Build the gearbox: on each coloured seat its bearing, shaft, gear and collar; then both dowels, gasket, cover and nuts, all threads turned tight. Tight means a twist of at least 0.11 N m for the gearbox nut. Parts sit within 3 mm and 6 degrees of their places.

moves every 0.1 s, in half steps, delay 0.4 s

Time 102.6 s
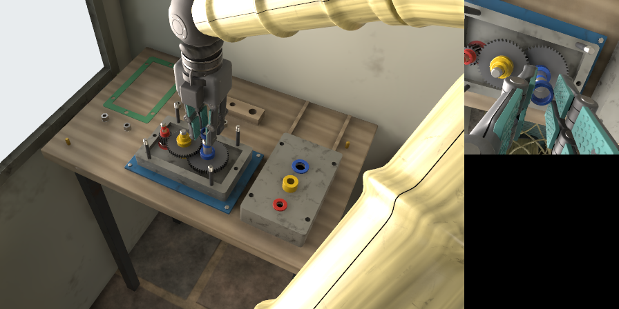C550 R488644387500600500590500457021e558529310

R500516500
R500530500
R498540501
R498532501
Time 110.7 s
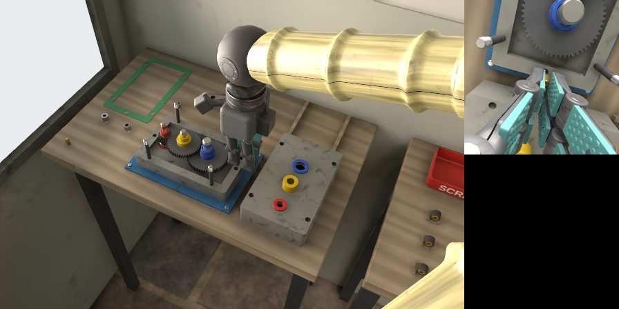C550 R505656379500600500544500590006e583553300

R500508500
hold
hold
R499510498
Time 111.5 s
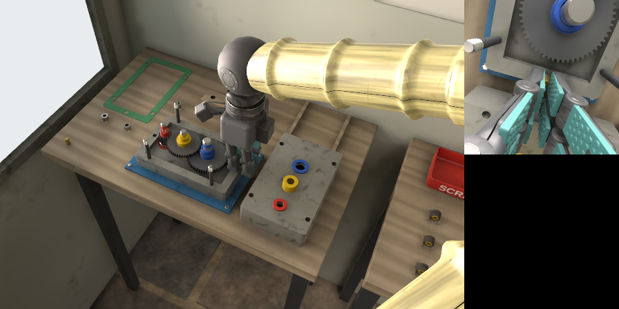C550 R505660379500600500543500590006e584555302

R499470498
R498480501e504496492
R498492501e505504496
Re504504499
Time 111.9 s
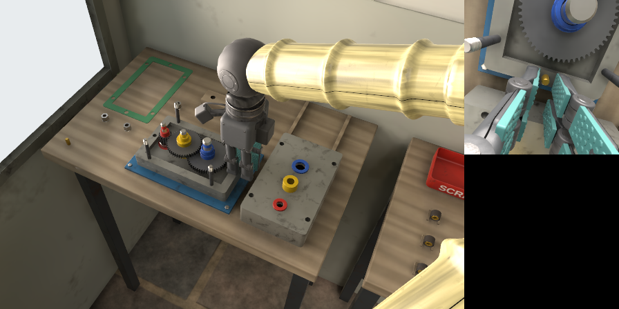C550 R505660379500600499543500590016e583555302

R500500500500500500483
hold
hold
hold
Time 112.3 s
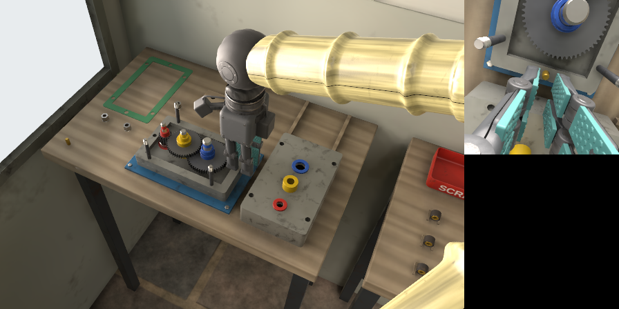C550 R505657378500600499543500590016e584554301

hold
R498506501
R498512501
R500516500
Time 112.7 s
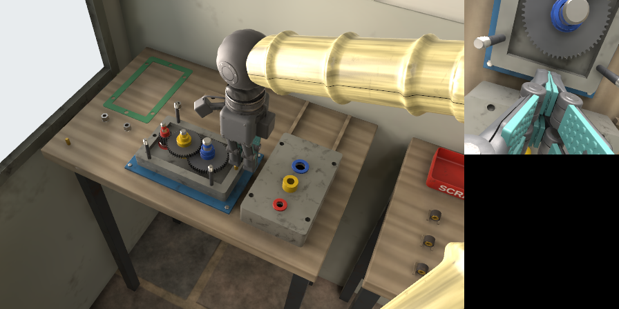C550 R505657378500600500543500590000e584554301

R499518498
R499518498
R499520498
R499526498
R499530498
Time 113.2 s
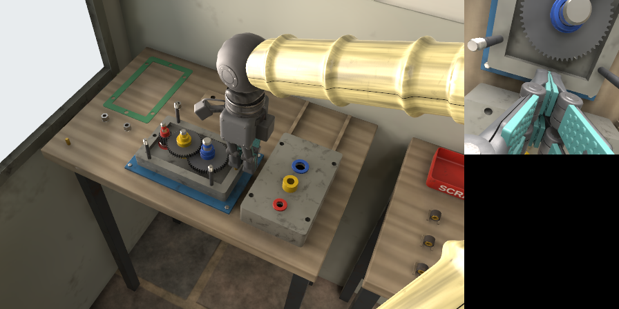C550 R505659379500600500543500590000e583554302

hold
hold
R500514500
R500496500
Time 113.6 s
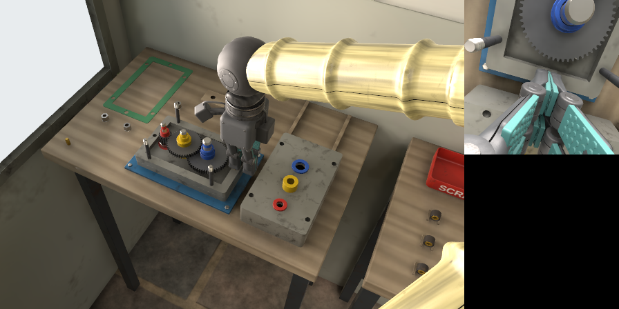C550 R505660379500600501543499590000e584555302

R500478500e499494496
R496458499
R482438502
R465428508
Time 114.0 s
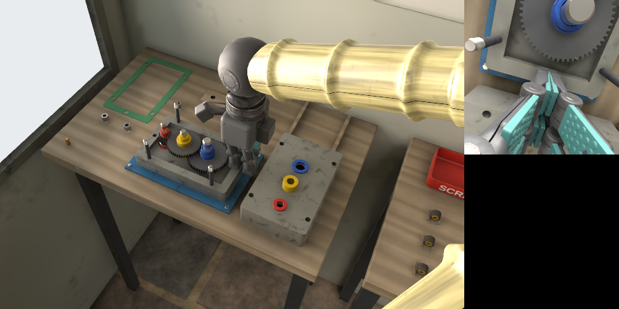C550 R505660379499600501543500590000e584555301

R438432517e463462523
R417444522e450464545
R403464525500500500500e436464560
R395478525e428466567
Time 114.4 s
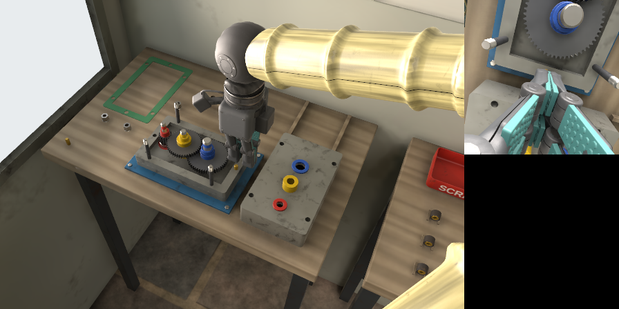C550 R502650379500600500543500590000e581549300

R392492524e424474568
R393498526e422480569
R393504528e419488568
R393510528501500502519e417492566
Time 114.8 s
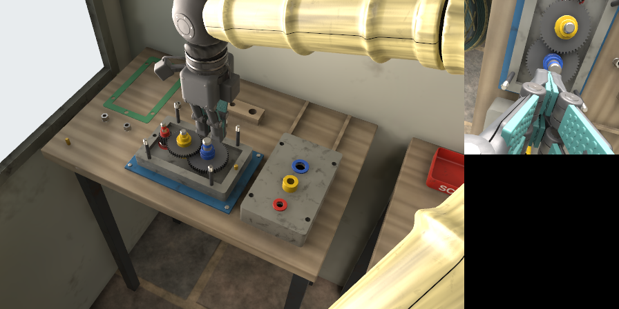C550 R487639383500600500543500590000e572543308

R393512526e416496564
R393514526e414500563
R395516527e412504559
R395518527e411508556
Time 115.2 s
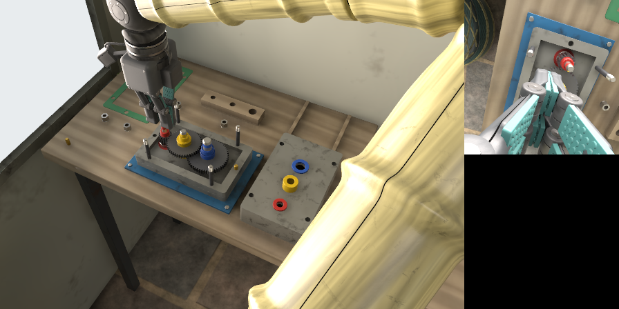C550 R464639389501600500543500590000e554538323

R395518525e411512554
R395520525e409516550
R401526525e412518545
R411528524e421522540
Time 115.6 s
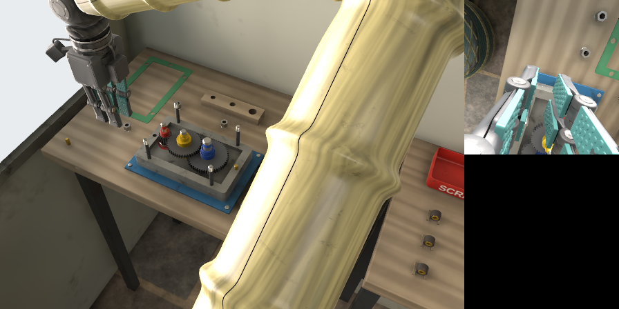C550 R441641395500600499543500590019e535537337

R434530518e441522531
R460532512e461520522
R483530506e480516515
R496524501e494512508
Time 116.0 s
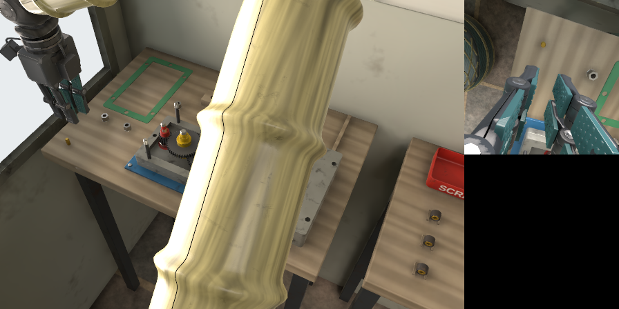C550 R419646400500600499543501590019e516541348

R500514500
hold
hold
hold
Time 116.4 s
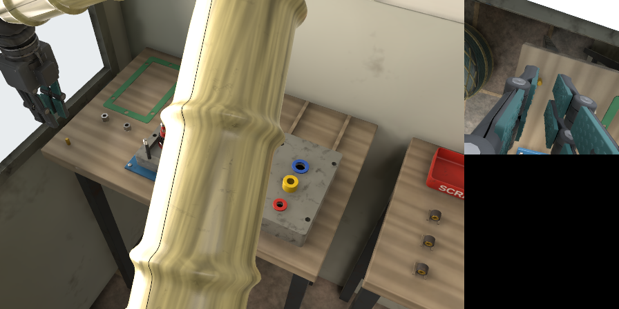C550 R409653403500600499544500590019e506545354

R500500500500498500500
R500518500
R498548501
R498562501e487528519
R500552500e493526515
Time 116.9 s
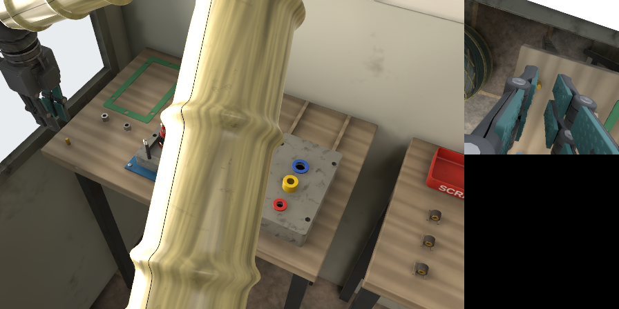C550 R409654403500600500543500590019e506546354

R502532499e497516510
R499520498e496510506
R500512500e497506503
R500506500e499504503
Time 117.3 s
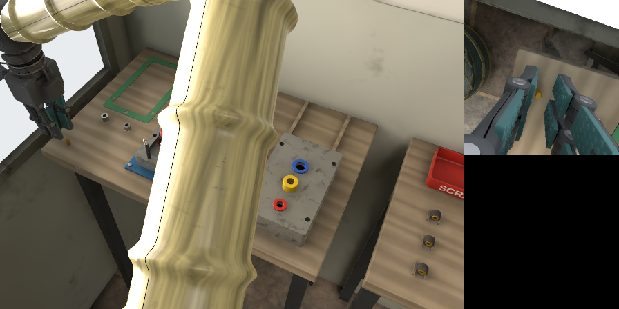C550 R409663403500600500543500590019e504549357

hold
hold
R500500500500500500481
hold
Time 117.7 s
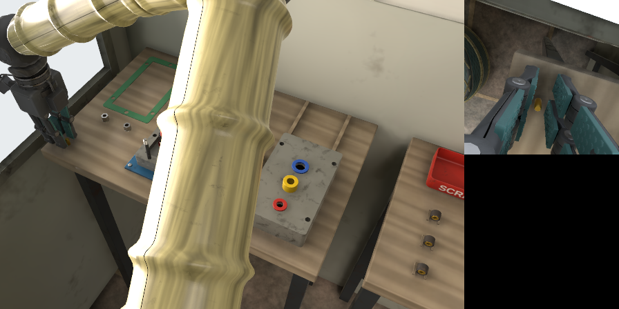C550 R409668403500600500543500590019e503552358

hold
hold
hold
hold
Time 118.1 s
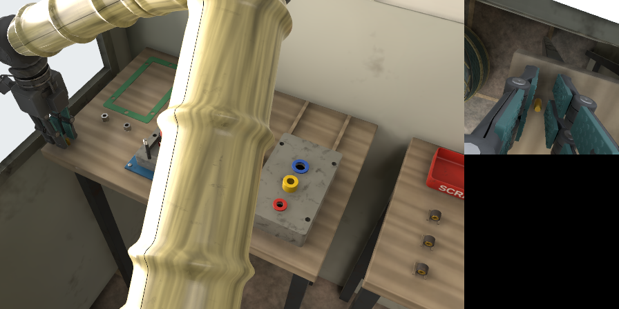C550 R409668403500600500543500590011e503552358

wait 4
R506482500
R517466501
R542458498e542478480
R567460498e562478472
R587460500e579480465
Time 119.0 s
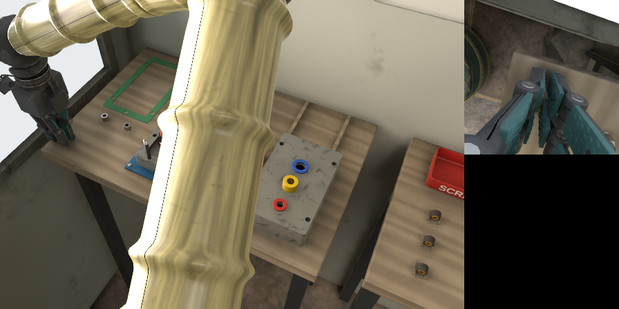C550 R409668403500600500543500590006e503552358

R597464499e584482461
R602468497e585486458
R603470499e583488457
R599476500e578492457
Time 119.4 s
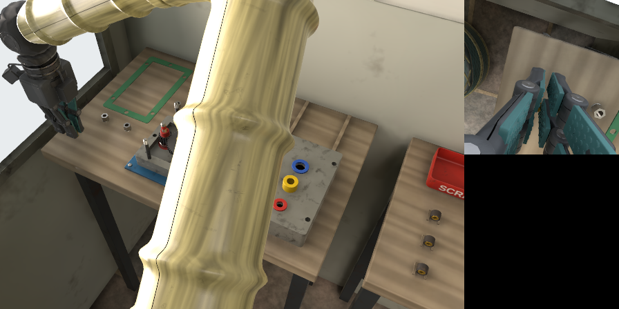C550 R420659403500600500543500590006e516546351

R593482500e571496459
R573496498e554504471
R551510500e535508484
R523520500e514510497
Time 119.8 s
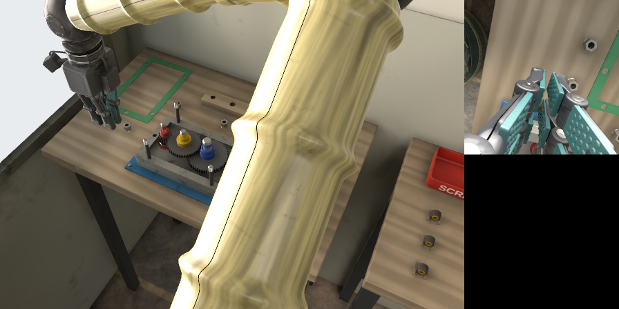C550 R439653402499600500543500590006e531544344

R506522500e502510506
R499516498e496506506
Re497502503
hold
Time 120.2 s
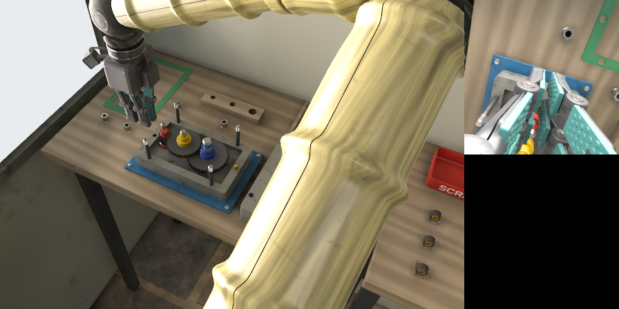C550 R455652402499600500543500590006e543544338

R498498501
hold
hold
R498510501
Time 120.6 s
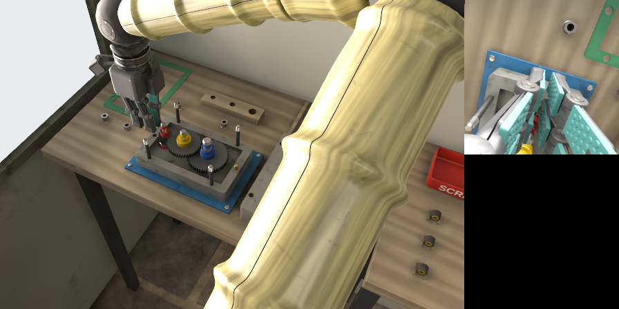C550 R456655402500600500543500590006e543546338

R498518501
R499518503
R498512501
R497512499
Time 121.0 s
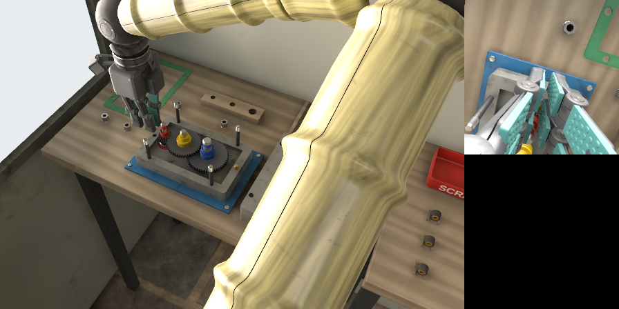C550 R456655402500600500543500590006e543546338

R500512500
R500508500
hold
hold
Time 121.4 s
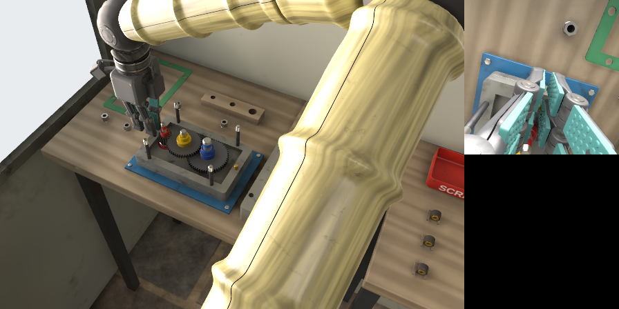C550 R456659403500600500543500590006e542547340

R500510500
R500516500500500500510e502512506
R500508500e503508503
R500496500e503500497
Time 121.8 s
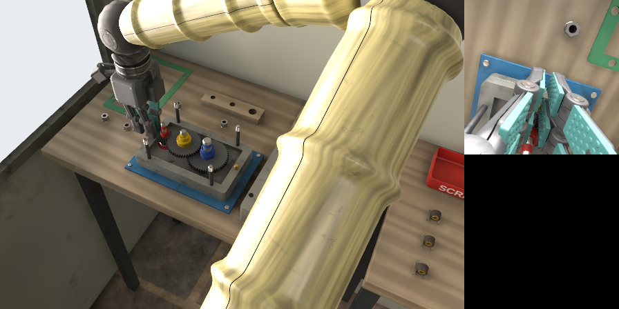C550 R456660403500600500543500590006e542547340

R500480500e502492493
R499470498e503488490
R498478501e502490493
Re499498498
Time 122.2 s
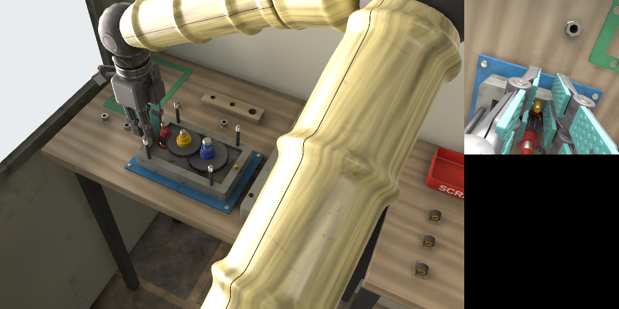C550 R456661403500600500543500590016e542548341

R500500500
R500498500502500499483
hold
hold
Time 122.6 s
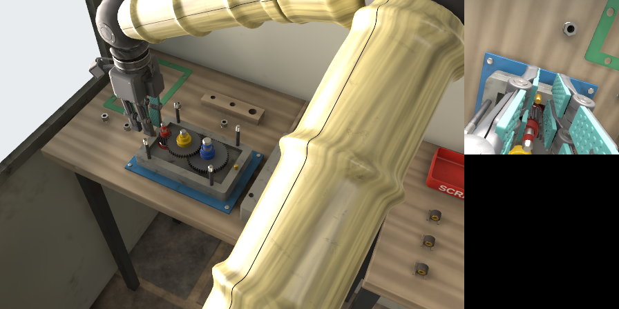C550 R456657402500600500543500590016e543546339

hold
R500502500
R499508498
R499514498
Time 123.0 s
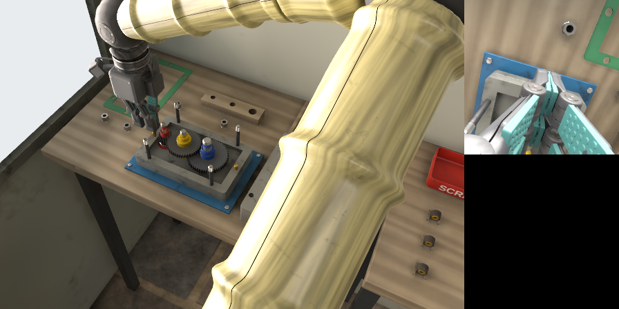C550 R456657403500600501543499590000e542546339

R500516500
R500516500
R500518500
R500524500e501516510
